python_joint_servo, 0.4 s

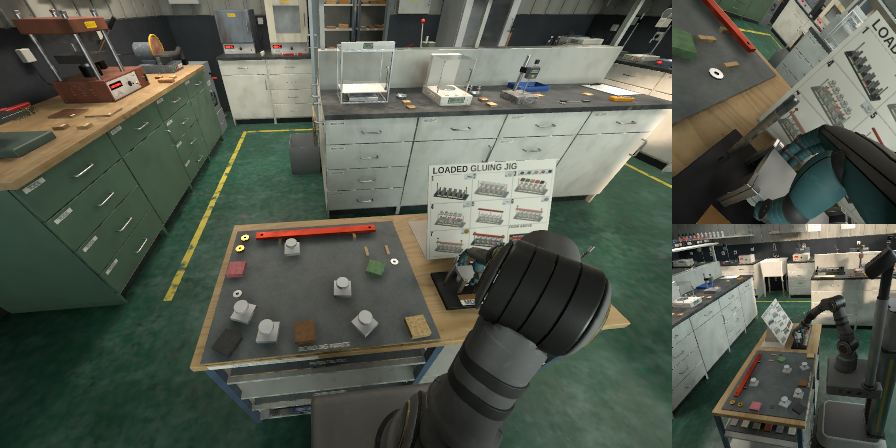R joints 30 15 -19 113 55 39 -87, 409 -260 68, 0 0 -100, 100 -1 0, 45, tips 13 10 105, 18 68 106, 4 68 105. Torso joints 372. Base. Camera 23 149 631, 74 -8 -67, -10 -99 0
arm.servo_j([0.530, 0.259, -0.336, 1.977, 0.957, 0.676, -1.525])
arm.gripper.move(0.045)
arm.move_thumb(0.013, 0.010, 0.105)
arm.move_index(0.018, 0.068, 0.106)
arm.move_middle(0.004, 0.068, 0.105)
torso.move(0.372)
base.move(0.000, 0.000, 0.000)

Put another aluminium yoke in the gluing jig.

arm.servo_j([0.541, 0.282, -0.319, 1.998, 1.007, 0.640, -1.584])
arm.gripper.move(0.033)
arm.move_thumb(0.013, 0.015, 0.104)
arm.move_index(0.018, 0.065, 0.106)
arm.move_middle(0.004, 0.067, 0.105)
